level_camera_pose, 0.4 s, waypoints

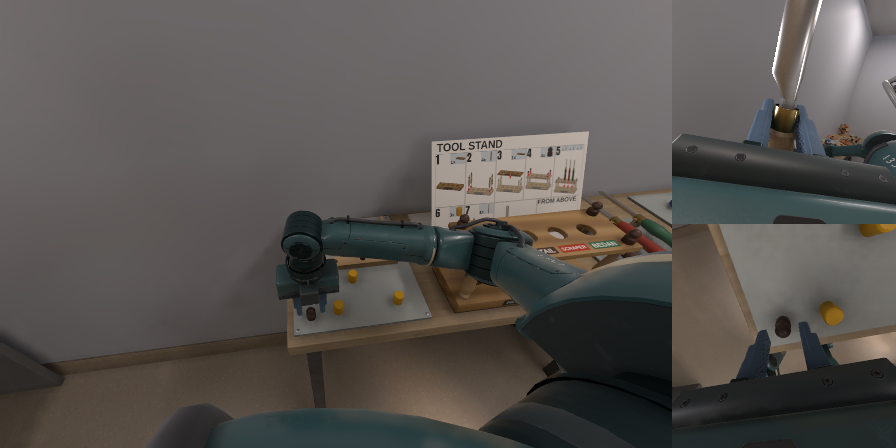R -52 515 315, 0 100 0, 99 0 15, 36. L -439 19 50, 55 -32 77, 81 -1 -59, 26. Base. Head -25 42. Camera 525, 0 67 74, 100 0 0
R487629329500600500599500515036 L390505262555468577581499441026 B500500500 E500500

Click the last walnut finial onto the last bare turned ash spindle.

R487635329500600500599500515036 L390504263555468577581499441000
